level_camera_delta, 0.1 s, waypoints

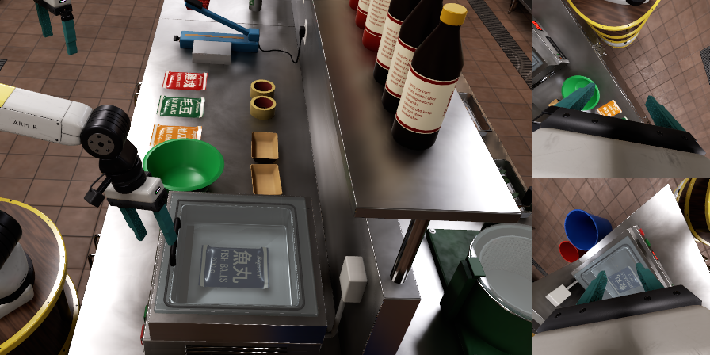R -161 839 735, 28 96 -5, -89 28 35, 64. L -494 721 1297, 0 100 0, -73 0 69, 110. Camera 1224, 5 67 74, 100 -8 0

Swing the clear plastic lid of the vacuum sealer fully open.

R497533542497486491491 L500500500500500500500
